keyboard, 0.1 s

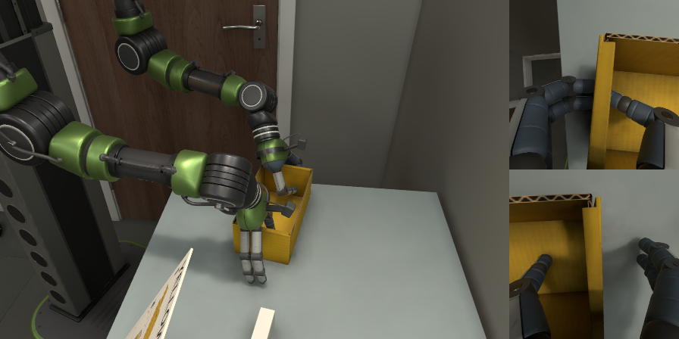R 10 635 558, 20 97 -11, -26 -5 -96, 115, tips 0 -67 146, 12 65 147, -12 66 147. L 94 639 759, 50 86 -9, -28 6 -96, 6, tips 0 16 128, 12 -6 128, -12 -6 127. Base. Camera 1476, -1 61 80, 100 1 0

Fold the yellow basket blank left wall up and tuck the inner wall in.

R> x15 L> f5 x6
